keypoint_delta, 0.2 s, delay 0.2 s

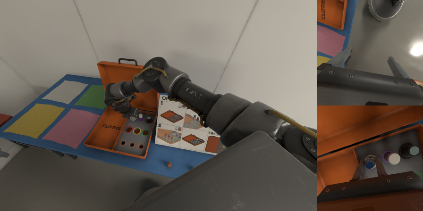R -170 635 468, 9 94 33, 96 0 -29, 29. L -441 337 54, 0 100 0, -7 0 -100, 110. Base. Head -26 49. Camera 682, 0 75 66, 100 0 0

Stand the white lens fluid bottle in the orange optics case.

R501500500489500503510501497 L500500500 B500500500
